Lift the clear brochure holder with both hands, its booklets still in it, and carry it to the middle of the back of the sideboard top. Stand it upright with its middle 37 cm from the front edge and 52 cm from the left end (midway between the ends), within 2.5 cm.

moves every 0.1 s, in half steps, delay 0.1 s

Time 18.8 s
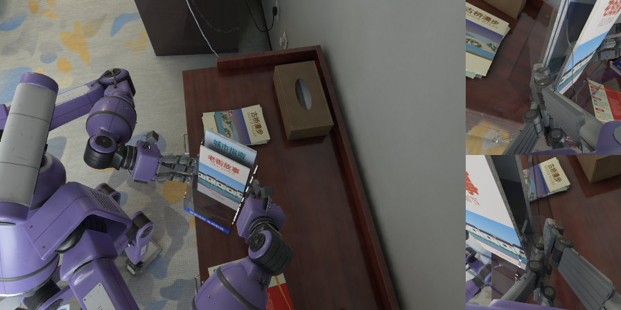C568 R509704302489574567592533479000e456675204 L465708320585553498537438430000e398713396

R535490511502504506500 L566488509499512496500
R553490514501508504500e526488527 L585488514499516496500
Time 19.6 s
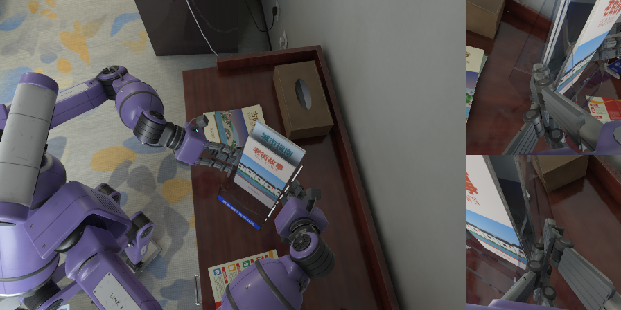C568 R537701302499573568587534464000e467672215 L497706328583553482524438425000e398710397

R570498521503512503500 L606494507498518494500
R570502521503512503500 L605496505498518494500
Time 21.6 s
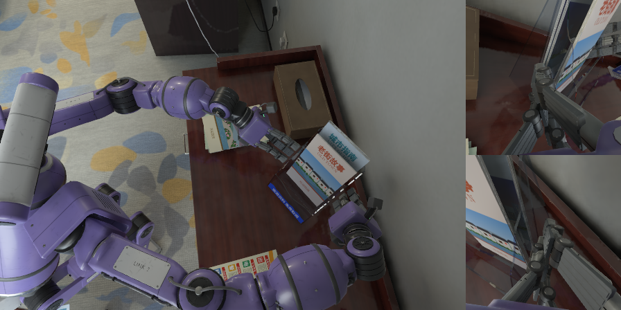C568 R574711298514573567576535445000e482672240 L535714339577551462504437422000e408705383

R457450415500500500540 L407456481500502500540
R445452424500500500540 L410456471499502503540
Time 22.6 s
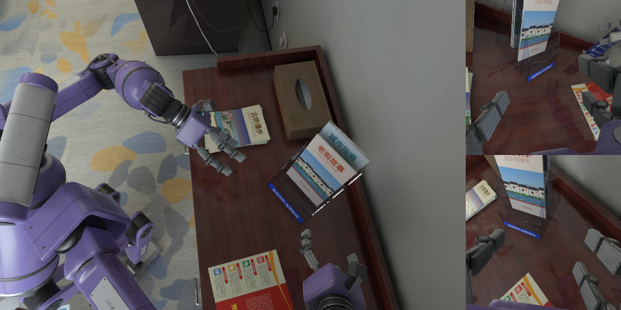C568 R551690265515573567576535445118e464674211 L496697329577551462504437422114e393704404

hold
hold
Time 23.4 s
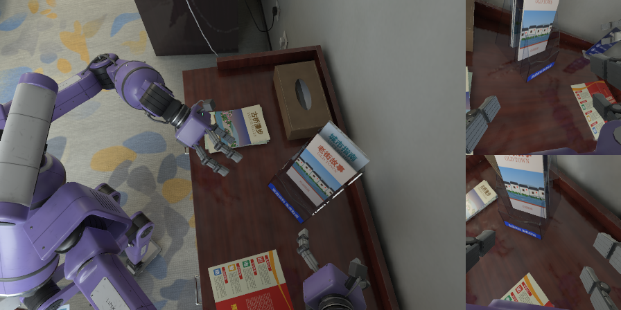C568 R551690265514573567576536445128e464674211 L496697329577551462504437422128e393704403

hold
hold
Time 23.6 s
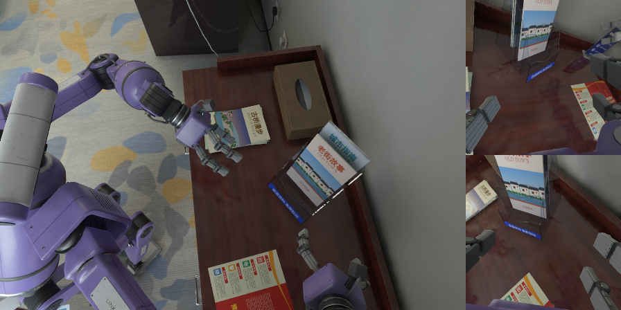C568 R551690265514573567576536445128e464673211 L496697329577551462504437422128e393704403

done
